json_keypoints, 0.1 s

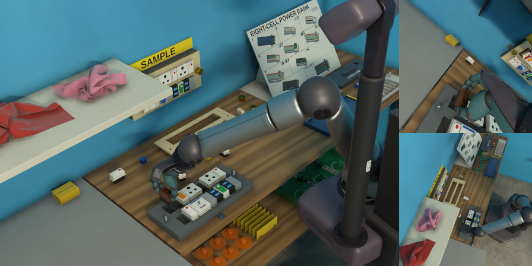R 344 483 92, 0 0 -100, 97 23 0, 40, tips 15 20 124, 24 76 125, 6 75 125, -11 43 55, -22 42 50. Base. Camera -785 955 1148, 73 -38 -57, -50 -87 -5
{"arm": {"points": [344.5, 483.1, 211.6, 315.0, 476.3, 91.6, 373.7, 490.3, 91.6], "thumb": [15.2, 20.2, 124.2], "index": [23.8, 75.6, 125.1], "middle": [6.4, 75.5, 124.9], "ring": [-10.5, 43.3, 55.4], "little": [-22.2, 42.0, 50.5]}, "base": [0.0, 0.0, 0.000]}

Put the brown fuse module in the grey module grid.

{"arm": {"points": [344.4, 482.7, 208.9, 321.0, 478.3, 89.1, 364.8, 489.0, 88.6], "thumb": [16.7, 40.7, 119.6], "index": [22.3, 65.6, 123.6], "middle": [6.4, 65.5, 122.4], "ring": [-10.8, 43.7, 55.2], "little": [-21.7, 42.0, 50.4]}, "base": [0.0, 0.1, 0.000]}
